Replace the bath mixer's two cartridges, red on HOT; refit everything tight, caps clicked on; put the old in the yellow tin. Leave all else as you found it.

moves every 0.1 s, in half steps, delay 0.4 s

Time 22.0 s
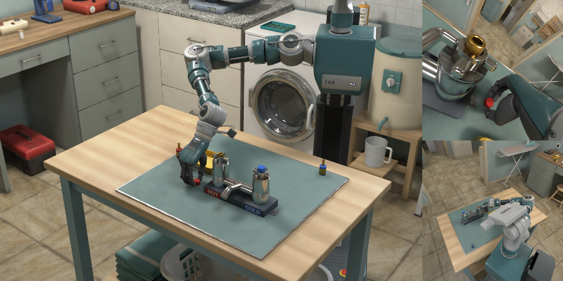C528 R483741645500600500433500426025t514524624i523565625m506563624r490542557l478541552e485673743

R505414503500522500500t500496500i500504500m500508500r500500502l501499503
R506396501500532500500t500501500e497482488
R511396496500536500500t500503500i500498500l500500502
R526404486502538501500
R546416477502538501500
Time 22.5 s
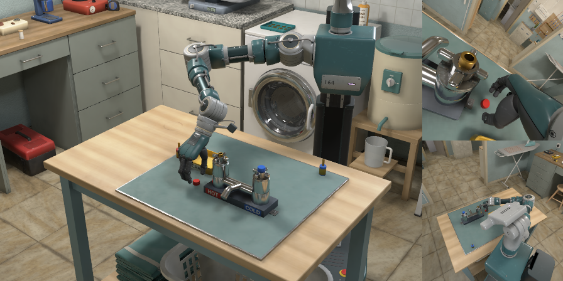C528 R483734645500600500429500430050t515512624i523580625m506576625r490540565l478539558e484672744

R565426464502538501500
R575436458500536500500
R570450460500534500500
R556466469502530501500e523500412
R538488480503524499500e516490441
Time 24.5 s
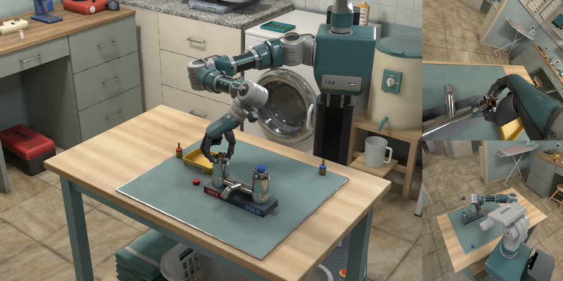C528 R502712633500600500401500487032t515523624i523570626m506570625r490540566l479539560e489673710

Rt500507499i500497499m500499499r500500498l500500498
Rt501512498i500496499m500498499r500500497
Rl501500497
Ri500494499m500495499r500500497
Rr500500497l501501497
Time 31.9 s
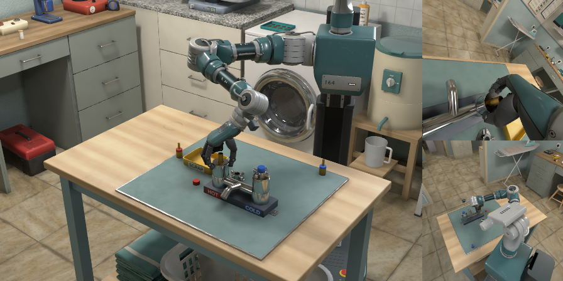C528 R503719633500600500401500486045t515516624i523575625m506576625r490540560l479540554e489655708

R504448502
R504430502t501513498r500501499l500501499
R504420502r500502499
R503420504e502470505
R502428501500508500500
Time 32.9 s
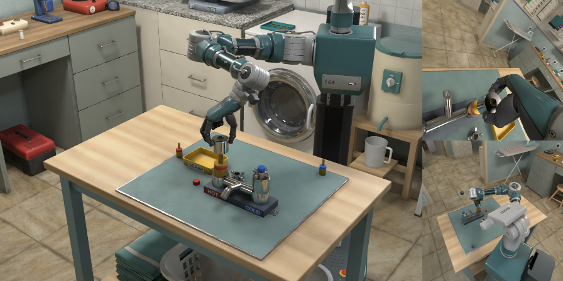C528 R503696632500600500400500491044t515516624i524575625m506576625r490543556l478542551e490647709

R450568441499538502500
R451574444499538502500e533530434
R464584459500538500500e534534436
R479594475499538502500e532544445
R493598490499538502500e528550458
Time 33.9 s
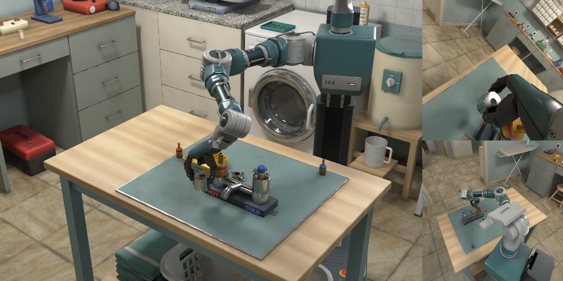C528 R488723616500600500410500544044t515516624i524575625m506576625r490543556l478542551e501658687

R501514503t500503500i500498500m500498500
Rt500499500i500501500m500501500
Rt500499500m500501500
R504500502t500499500i500502500m500502500
Rt500498500i500503500m500502500
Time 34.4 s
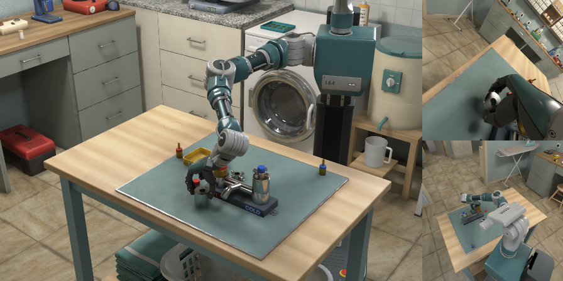C528 R488735616500600500415500553045t515516624i524575626m506576625r490543556l478542551e504665683

Rt500495500i500506500m500505500r500499501l500499501
Rt500496500i500506500r500499502l500500503
R502492501r500498506l500499503
R502480501r500499504l501498506
R501464503497502501500t500503500i499499500m500499500r500499508l501498506
R503444504500504500500t500512499i499494500m500495499r500499504l501499504
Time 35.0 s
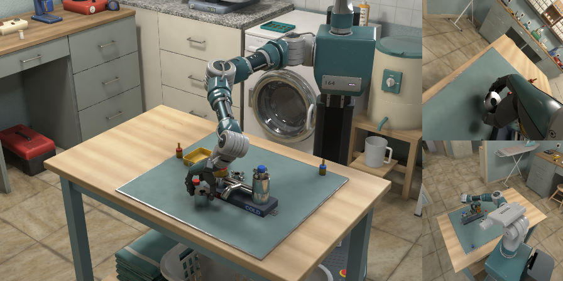C528 R488735616500600500415500553054t515512625i524581625m506581625r490542556l478541551e504666683

R508426511500508500500t500501500i500499500m500499500r500499504l500500502
R524414524500510500500t500499500i500499500m500499500e489460515
R538410542500512500500r500500501e483442527
R547410555500514500500e486428526
R550414559500516500500e491420529
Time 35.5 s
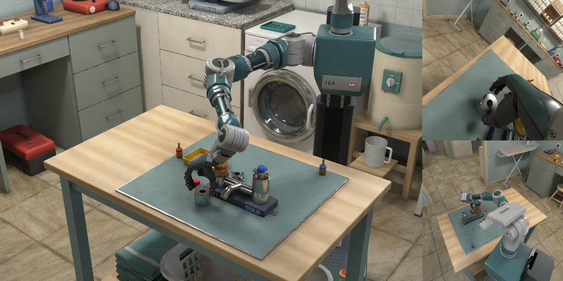C528 R488727616500600500416500554048t515517624i523580625m506580625r490540565l479539559e503661684

R548422558502514501500e495424529
R543440551503514499500e501438522
R531476537503512499500e503460512
R520514523501510498500e504484502
R511548510500508500500e503506493
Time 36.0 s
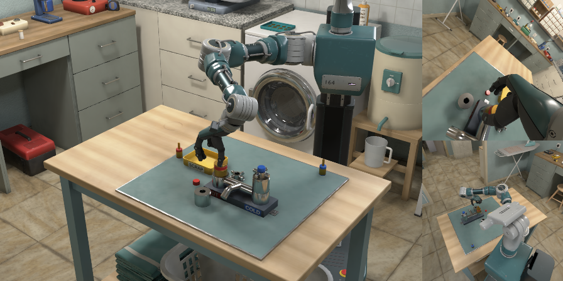C528 R498706627500600499423500564052t515513624i523580625m506580625r490540566l478540559e500644692

R505566504
R502574501
R502566501t500502500
R504548502t500511499i500495499m500495499r500500499l501500499
R503528504t500501500i500499500m500499500r500501500l501500500
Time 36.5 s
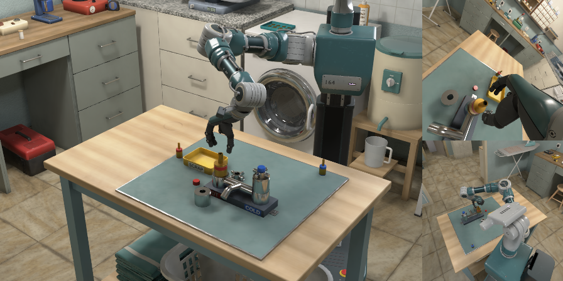C528 R503707634500600500429500570052t515513624i523580625m506580625r490540566l478540559e500641693

R504512502t500511498i500494499m500494499r500500499l500500499
Rt500496500i500500501m500500501r500500501l500499501
Rt500497500
R501498503t500497501i500497501m500498501l500500501
Ri500494500m500495500
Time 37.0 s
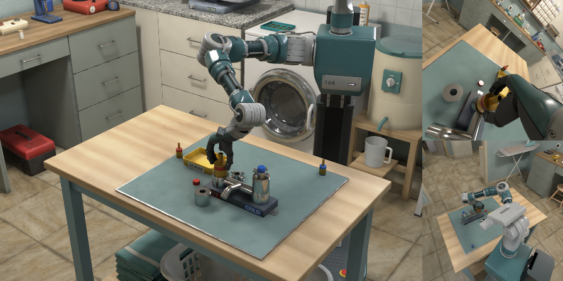C528 R503719634500600500429500570044t515519624i523577625m506577625r490540565l479540559e500646691

Ri500494499m500494499
Ri500493500m500494500
Ri500499500m500495500
Rt500504500i500498500m500499500
Rt501517497i499493498m500494498r500500498l501500498
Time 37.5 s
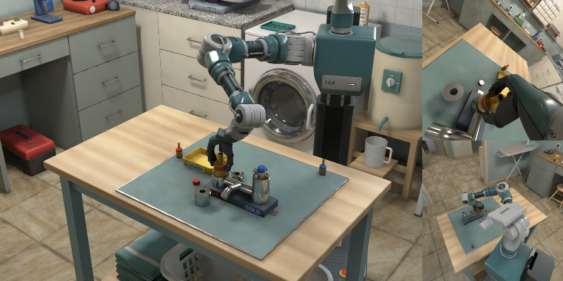C528 R503720634500600500429500570041t515517625i524573626m506573625r490540566l478539560e500646691

Rt503533490i498484495m499487494r500500497
Rt504538486i498480493m499482492r500500497l501500497
Rt503536487r500500497
Rt503538486i497477493m500480492r500500497l500500497
Rt504542483i496475492m500478491r500500497
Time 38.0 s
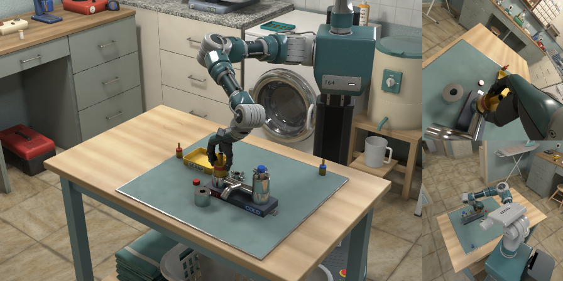C528 R503720634500600500429500570035t515521624i524571626m506570625r490540565l479539558e500646691

Rt504542482r500500497l500500498
Rr500500497l500501498
R504498502500494500500l500501498
R504498502500486500500
R502498501500476500500t503542482r500501498l500501498
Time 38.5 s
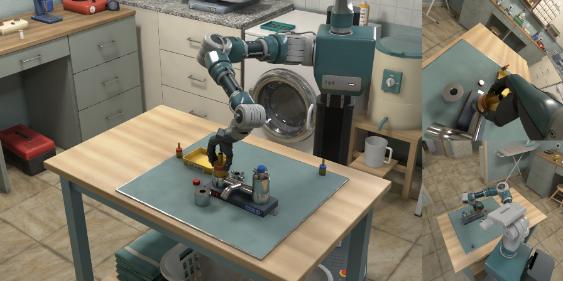C528 R503720634500600500429500570033t516521624i523570625m506569625r490540560l479539555e500646691

R502498501500466500500
R500498500500450500500e490484522
R498498499500434500500t498542482r499501499l500501499
R497498496497412501500
R496498494497394501500i499474491m500482492r499502499
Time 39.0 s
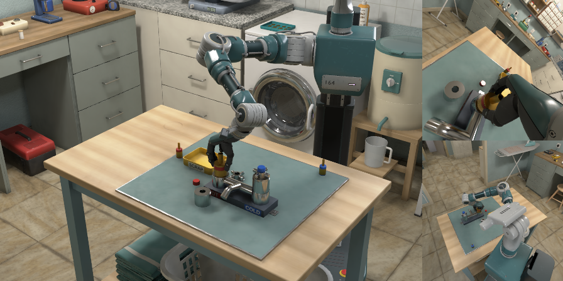C528 R503720634500600500420500559033t519522624i522571626m505568625r490541557l478541552e499646693

R496498494497382501500e451520596
R499498493498378499500t499537486i499478493m500485494e448542612
R500498496498378499500t504516496i499491498m500493497r500499500
R501496498498378499500t507500500i499502500m500499500
R503496499497386501500
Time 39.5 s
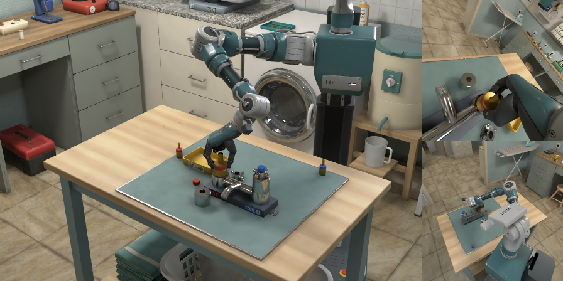C528 R502720634500600501401500488031t512522624i523570625m505567625r490542556l478542551e492645707

R505496498497398501500t504502500i499501500
R505498498498408499500t499510499i501497499m501499499r500499510l501497509
R504498500498414499500t498522496i501491498m501493497r500499508l501497507e498504537
R503498499498420499500t500536489i500484496m501485494r500500504l501499503
R503496499498424499500t503545482i498478494m500479491r500500497l501501498
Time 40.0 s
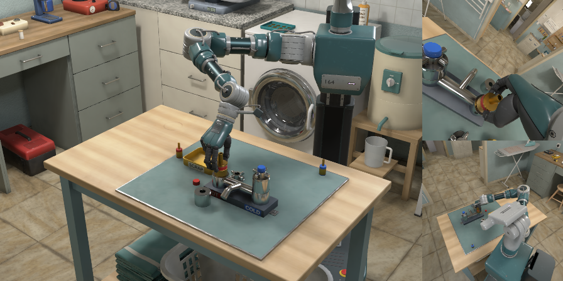C528 R502720633500600500448500415036t517518624i522572625m505567625r490541556l478542551e485652728

R503498499500424500500t504542483i498480494m499480491r500500497
R504496500499422502500t504539486i498482495m499482493r500500497l500500498
R504496500497420501500t504533489i498485496m499486494r500501497l500500498
R504496500498414499500t503526493i498489497m500489496l500500498
R504496500498406499500t502520495i498492498m500492497r500501497l500501498
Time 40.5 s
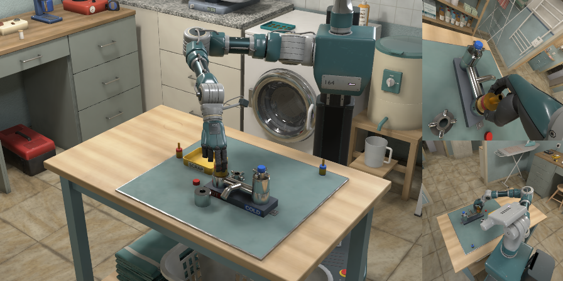C528 R503720633500600501522501402032t514521624i524570625m506568625r490540561l479540555e484654735

R507496499500394500500t500514497i498494499m500494498l500501498
R508496502500386500500t499512498i499495499m500495499r500501498
R508496502500380500500t498513498i499492499m500493498r500501499l500501499e531504386
R507496503500378500500t499520495i499489497m500490496e540502386
R507498503500376500500t499522494i499488497m500488495r500501500e549500386
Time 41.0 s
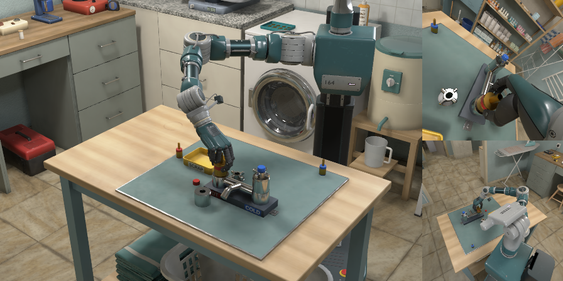C528 R503720633500600500577500436034t516521624i524571625m506568625r490541557l478541552e485656728

R506498505500378500500t499521495m500489496e551502396
R505498504501378503500t499522494e552498412
R504498506501378503500t499523494i498487497m499488496
R504498506503394504500
R502498505504424502500e526492468
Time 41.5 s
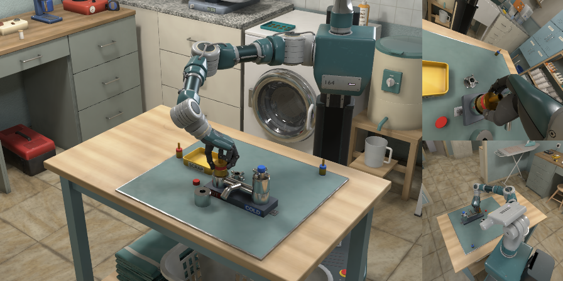C528 R503720633500600499595500532033t516522625i524572625m507568625r490543556l478542551e492657703

R503498504503452504500
R501498503501472503500
R501498503501486503500
hold
hold
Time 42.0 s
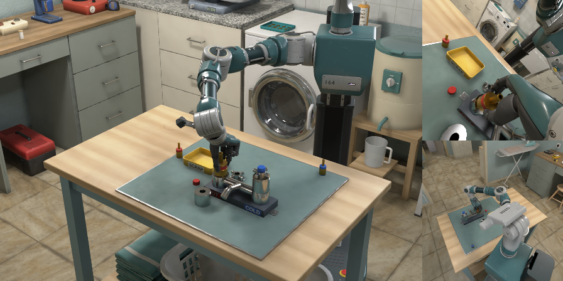C528 R503720633501600499537500593033t515522625i524572625m506569625r490543556l478542551e501655687

R501498503500504500500t501516496i499491498m500491497
R498498504500510500500t500506499i500497499m500497499
R498498504500522500500t500499500i500501500m500501500
R498498504501538503500t501499500m500501500
R499498502502568501500t501498500i500502500m500501500
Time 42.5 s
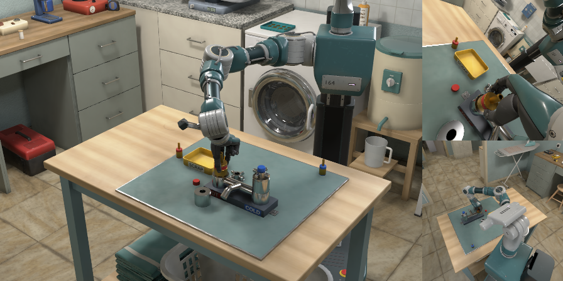C528 R503720633500600500532500595033t515522625i524572625m506569625r490543556l478542551e501655687

R502498501500594500500t501498500i500503500m500501500e474508537
R502498501500610500500t501495500i500506500m500506499r500499501l500499501
R503496504500614500500m500508499r500498504l500500503
R504498502500616500500i500502500m500506499r500499503l500499504e454504589
R504498502500616500500t500499500m500502500r500499507l501497504
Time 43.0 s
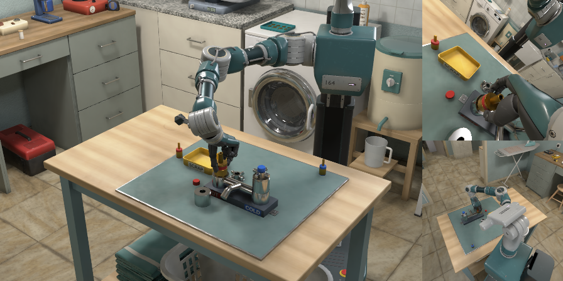C528 R503720633500600500570500572040t514519625i524574625m506573626r490543556l478542551e498657691

R504498502500614500500l501498505e463496604
R502496501500614500500
R502498501500612500500t500501500r500500502
R502498501498610499500r500500502l500500502e485494590
R504500502498600499500
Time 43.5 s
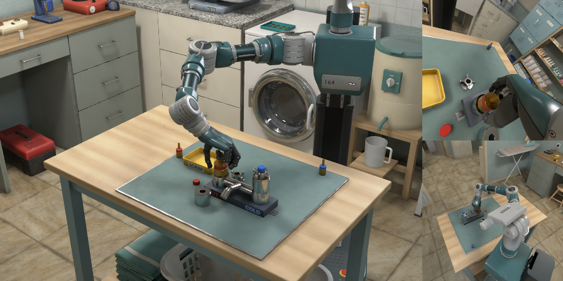C528 R503720633499600501598501482049t515515625i524578625m506579625r490540563l479539557e488657713

R504498502498588499500
R504500502500580500500
R504500502500578500500
R504500502500578500500
R502498501500578500500e499508502
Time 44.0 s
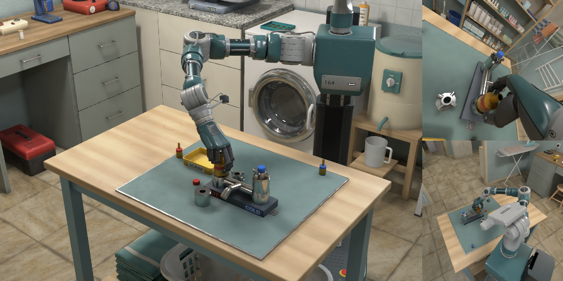C528 R503720633500600500554500416048t515515625i524578625m506579625r490541566l478539560e484655731

R502500501502582501500
R500500500502586501500
R502498501499592502500
R502498501499602502500
R501498503499612502500e515482412
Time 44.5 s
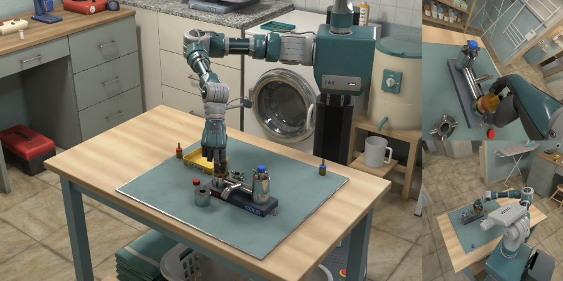C528 R503720633500600501484501401048t515515625i524578625m506579625r490541566l478539560e484656736

R502498501502616501500
R504498502502616501500e528484396
R505500504502616501500
R503498504502616501500t500505500i500495500m501495500e540494404
R503498504503616499500
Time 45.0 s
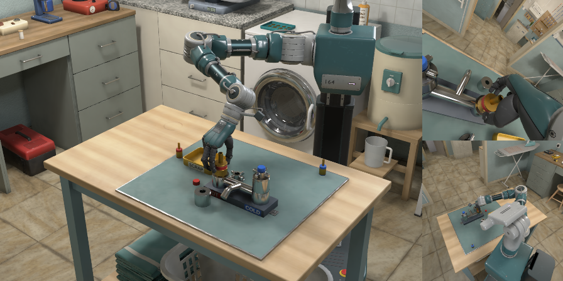C528 R502719633500600499419500441048t515515625i524578625m506579625r490541566l478539560e485654724

R505498503503610499500t500505500i500495500m500495500e538496427
R505498504503598499500t500499500i500495500m500495500
R504498502502570501500i500495500m500495500
R503500504503530499500i500495500m500495500
R504498502501480498500t501502500i499499500m500499500
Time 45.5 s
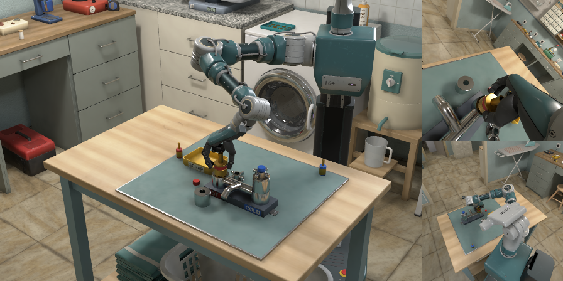C528 R503720633500600499410500543040t514518625i524573625m507574625r490541566l478539560e495652697

R504498502498430499500t501510499i499496499m500497499r500500499l501500499
R502498501497396501500t501518497i499493498m500493498r500500497l501500497e469486558
R502498501499382502500t501522495i499489497m499490497
R500498500500380500500t500521495r500500497l501500497e462492586
R500498500500380500500t500523494i498487497m499489496r500500497l501500497
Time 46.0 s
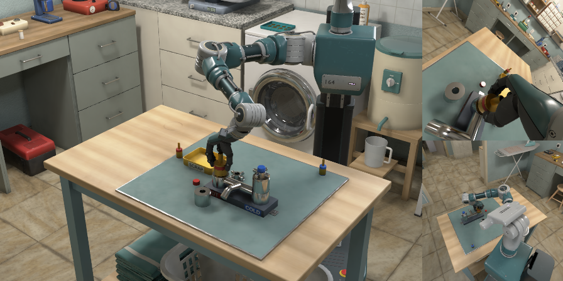C528 R502720633500600500415500553037t516519625i524570626m506571625r490541566l479539560e496652695

R500498500500378500500
R500498500498378499500i499488497r500500497l500500498e469516614
R499498502498384499500t499523494l500500498
R501498503497392501500r499500497l500500498
R499498502497400501500
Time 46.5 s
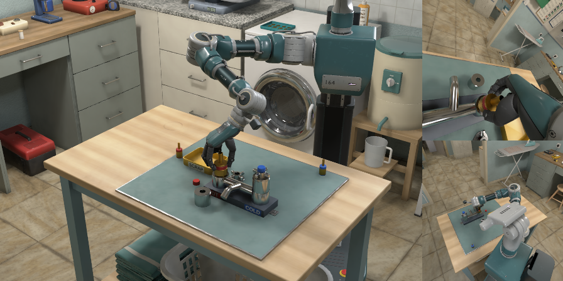C528 R503720633500600501411501455034t516520625i524569625m506569625r491540561l480539555e487652716

R499498502498410499500
R499498502498418499500m500490497r500501498l500501499
R499498502498422499500e500500509
R499498502498422499500
R500496500498422499500
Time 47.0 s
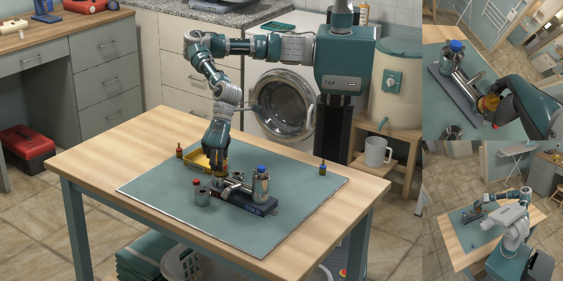C528 R503720633500600501473500404034t516520624i524568625m506569625r490540558l479539553e484655733

R500496500498422499500t498522495r500502499l500501499e502498472
R500496500498416499500
R500496500498408499500
R500496500499400497500
R500496500500390500500e519504403
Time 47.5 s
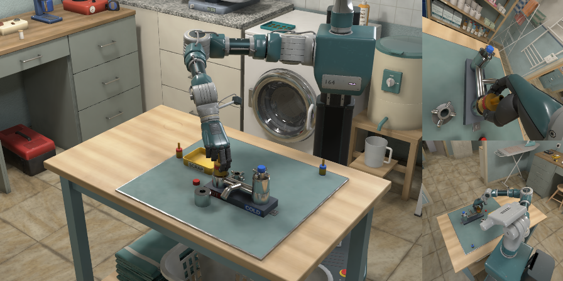C528 R503720633499600500545500411034t516521624i525569625m506570625r490541557l478540551e484656734

R500496500498382499500
R500496500498380499500e537500383
R500496500500380500500
R500496500500380500500e551496389
R502496501500380500500
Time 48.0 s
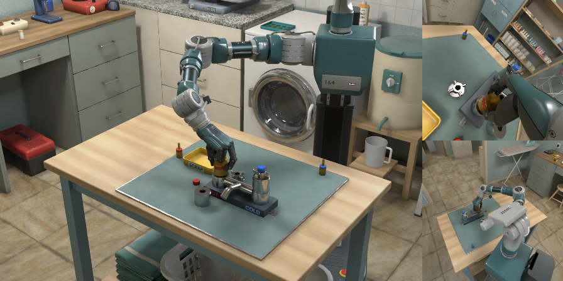C528 R503720634499600500597501478034t515521625i525569625m506570625r490543556l478541551e487657715

R502496501500380500500
R503498499500390500500e541494440
R503498499502418501500
R504496500501448503500
R504498500500472500500
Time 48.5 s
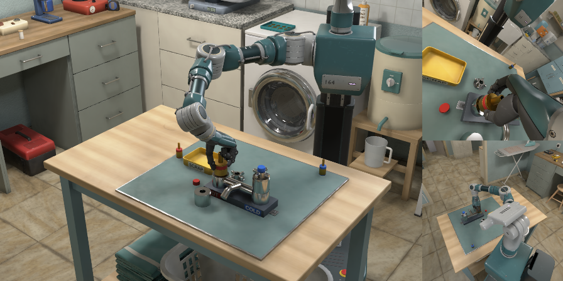C528 R503719634500600499570501572034t514521624i525569625m506570626r490543556l478541551e497656692

R504498502500484500500
hold
hold
R504496500500504500500t500518496i498489498m500490497l500501500
R504496500500510500500t500508499i499495499m500496499
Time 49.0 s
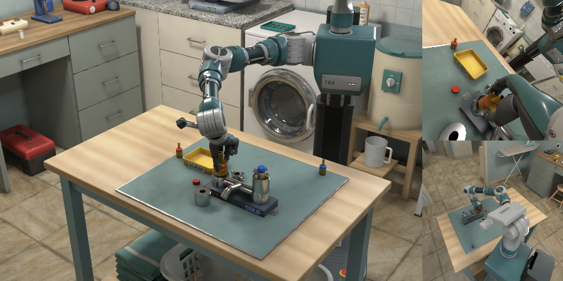C528 R502719634500600500532500595034t514521624i525569625m506570626r490543556l478541551e501655687

R504496500500522500500t500499500i500501500m499500500l500499500
R504496500500538500500t500499500m500501500l500499500
R504498500500568500500t500498500i500502500m500501500e487506518
R502498501500596500500t500498500i500502500m500502500
R502498501500612500500t500496500i500504500m500504500
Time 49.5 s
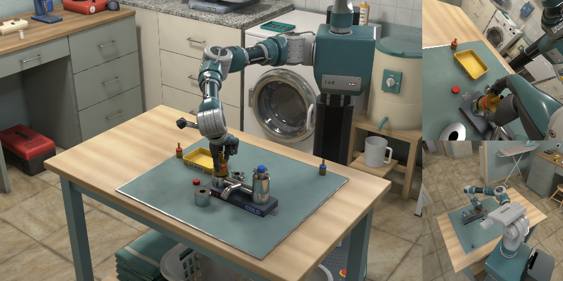C528 R502719634500600500538500593036t514520625i525570626m506571626r490543556l478542551e501655687

R501496503500614500500t501496499i499507499m500506499r500499502l501499503e455506572
R502498501500614500500r500498506
R502496501500614500500t501499500i499503500r500499505l501499506
R502498501500616500500r500499503e462496601
R502498501500614500500i500499500r500498503l500500502
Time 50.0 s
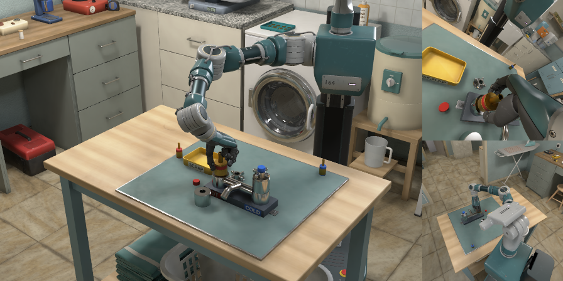C528 R503719633500600500592500540045t514516624i525576626m506576626r490542556l478540551e494657698

R504500502500612500500r500498503l500500502
R502500501499610502500
R502498501497600501500r500500502
R502498501497588501500l500500502e495496553
R503500504500580500500r500501501
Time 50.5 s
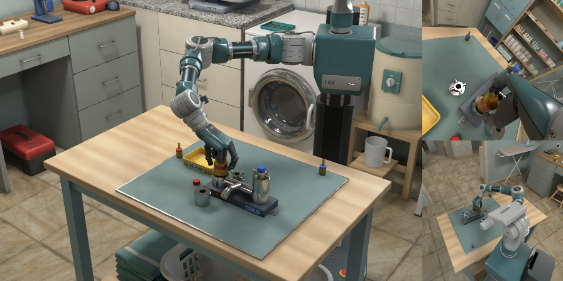C528 R503719633500600501589501454049t515515624i524578625m506579625r490540563l478539557e486656718

R504500502500578500500r500501501
R504500502500578500500l501500500
R502498501500578500500e499508502
R501498503500582500500
R499500502500586500500
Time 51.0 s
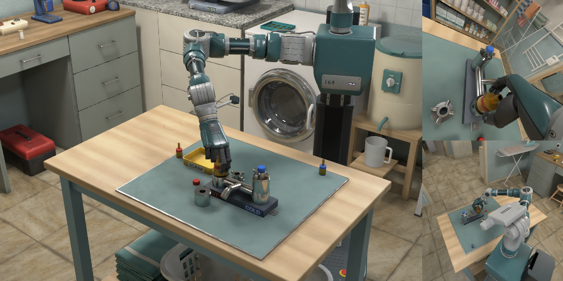C528 R503719633500600500530500405049t515515624i524578625m506579625r490540565l478539560e484655735

R502498501499592502500
R502498501502602501500
R502498501502612501500e515478410
R502498501502616501500
R504498502501616503500
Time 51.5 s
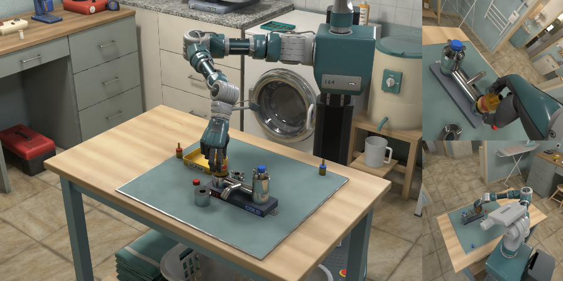C528 R503719633500600500455500411049t515515624i524578625m506579625r490540566l479539560e484656732

R503500504502616501500e533492401
R503500504502616501500t500505500i500495500m500495500
R503498504503616499500e540500415
R506500505503608499500t500505500i500495500m500495500e539496426
R505498503503596499500t500499500i500495500m500495500e534498441
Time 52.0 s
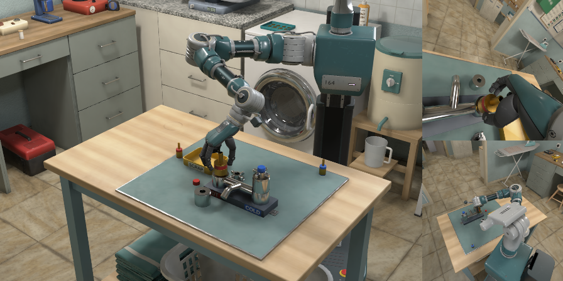C528 R503719633500600499403500477049t515515624i524578625m506579625r490540566l479539560e488652714

R504498502502570501500i500496500m500496500
R501498503502530501500i500498500m500495500
R504498502500480500500t501504500m500499500
R504498502498430499500t501513498i499496499m500496498r500500498l500500498
R502498501498396499500t501517497i499493499m500494498r500500497
